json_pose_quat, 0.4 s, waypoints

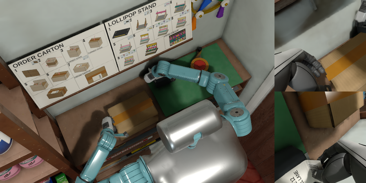R 579 -126 108, 53 -39 -75, 3 90 -44, 0, tips 15 39 124, 21 57 124, 3 51 126. L 372 212 170, 7 -25 -97, -100 2 -7, 32, tips 15 -23 124, 21 -70 125, 4 -70 125. Base. Camera -167 264 1648, 40 -15 -90, -45 -89 -5
{"right": {"position": [0.579, -0.126, 0.108], "rotation": [0.274, -0.048, 0.935, -0.222], "gripper": 0.000, "thumb": [0.015, 0.039, 0.124], "index": [0.021, 0.057, 0.124], "middle": [0.003, 0.051, 0.126]}, "left": {"position": [0.372, 0.212, 0.170], "rotation": [0.062, 0.689, -0.713, 0.112], "gripper": 0.032, "thumb": [0.015, -0.023, 0.124], "index": [0.021, -0.070, 0.125], "middle": [0.004, -0.070, 0.125]}, "base": [0.000, 0.000, 0.000]}

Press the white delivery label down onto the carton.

{"right": {"position": [0.576, -0.140, 0.134], "rotation": [0.273, -0.044, 0.935, -0.223], "thumb": [0.016, 0.048, 0.121], "index": [0.021, 0.055, 0.123], "middle": [0.004, 0.047, 0.123]}}
